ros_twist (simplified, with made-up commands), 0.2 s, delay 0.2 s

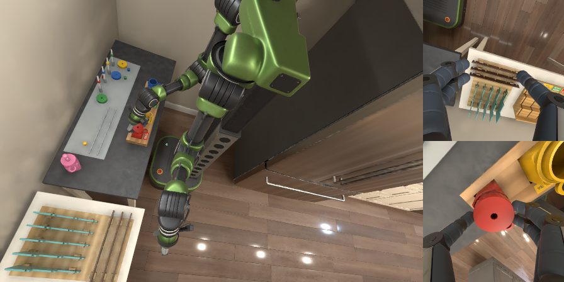R 351 126 960, -3 -4 -100, -53 -85 5, 53, tips 0 -35 145, 12 34 147, -12 34 146. L 117 632 1191, 0 0 -100, -22 97 0, 70, tips 0 44 146, 12 -43 147, -12 -43 147. Base. Camera 213 655 2012, -24 -46 -85, -94 -13 33

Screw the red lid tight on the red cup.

right_twist: {linear: {x: -0.001, y: -0.002, z: 0.000}, angular: {x: -0.01, y: 0.01, z: 1.21}}
right_gripper: {position: 0.061}
right_thumb: {thumb_x: 0.000, thumb_y: -0.013, thumb_z: 0.001}
right_index: {index_x: 0.000, index_y: 0.015, index_z: 0.001}
right_middle: {middle_x: 0.000, middle_y: 0.014, middle_z: 0.001}
left_twist: {linear: {x: 0.000, y: 0.000, z: 0.000}, angular: {x: 0.00, y: 0.00, z: 0.00}}
left_gripper: {position: 0.070}
left_thumb: {thumb_x: 0.000, thumb_y: 0.000, thumb_z: 0.000}
left_index: {index_x: 0.000, index_y: 0.000, index_z: 0.000}
left_middle: {middle_x: 0.000, middle_y: 0.000, middle_z: 0.000}
cmd_vel: {linear: {x: 0.000, y: 0.000}, angular: {z: 0.00}}
